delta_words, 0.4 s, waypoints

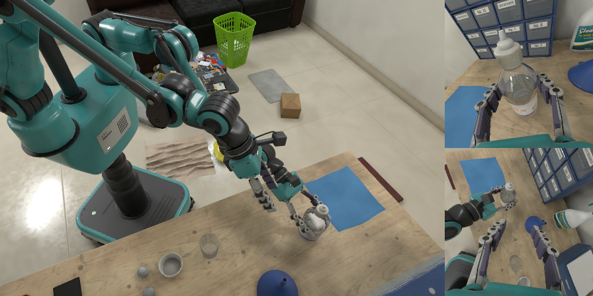R 118 586 338, 48 86 -18, -15 -12 -98, 57. L 282 771 347, 62 38 -69, -74 0 -67, 66. Camera 1679, 0 77 63, 100 0 0

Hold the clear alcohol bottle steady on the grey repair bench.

R near 1 tipaway 0 L left 17 up 7 away 7 tipaway 0 close 5
